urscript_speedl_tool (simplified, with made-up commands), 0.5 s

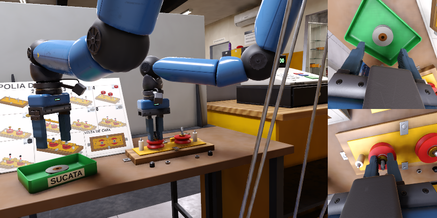R -38 180 776, 0 100 0, 92 0 40, 21. L -298 141 625, 0 100 0, 37 0 93, 70. Base. Camera 245, -1 12 99, 100 5 0

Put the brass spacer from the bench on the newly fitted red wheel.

right: speedl(in_tool([0.000, 0.000, 0.002, -0.01, 0.00, 0.00]), a=5)
right: rq_move(163)
left: speedl(in_tool([0.000, 0.000, 0.000, 0.00, 0.00, 0.00]), a=5)
left: rq_move(66)
set_base([0.000, 0.000, 0.000])
